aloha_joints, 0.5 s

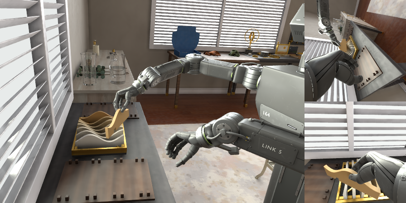R joints 95 63 -101 89 64 -35 88, 662 -324 940, 38 52 -76, 84 -55 4, 7, tips 13 28 105, 17 49 106, 3 47 105, -11 46 102, -23 44 92. L joints 86 40 -86 100 84 -42 -43, 576 42 920, 56 -6 -83, 6 100 -3, 26, tips 13 -20 105, 18 -59 105, 3 -59 105, -11 -59 102, -23 -60 92. Torso joints 617. Base. Camera 882 563 1331, -36 -86 -36, -93 36 6
[1.495, 0.697, -1.507, 1.754, 1.463, -0.729, -0.754, 0.32, 0.013, -0.020, 0.105, 0.018, -0.059, 0.105, 0.003, -0.059, 0.105, -0.011, -0.059, 0.102, -0.023, -0.060, 0.092, 1.658, 1.107, -1.756, 1.562, 1.115, -0.604, 1.544, 0.09, 0.013, 0.028, 0.105, 0.017, 0.049, 0.106, 0.003, 0.047, 0.105, -0.011, 0.046, 0.102, -0.023, 0.044, 0.092, 0.617, 0.000, 0.000, 0.000]

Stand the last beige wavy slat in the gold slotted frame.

[1.496, 0.698, -1.507, 1.756, 1.461, -0.730, -0.751, 0.33, 0.012, -0.019, 0.104, 0.018, -0.059, 0.105, 0.003, -0.059, 0.105, -0.011, -0.059, 0.103, -0.023, -0.061, 0.092, 1.658, 1.110, -1.754, 1.565, 1.096, -0.613, 1.571, 0.00, 0.011, 0.044, 0.100, 0.017, 0.040, 0.102, 0.004, 0.042, 0.103, -0.010, 0.044, 0.102, -0.023, 0.045, 0.092, 0.617, 0.000, -0.001, 0.000]
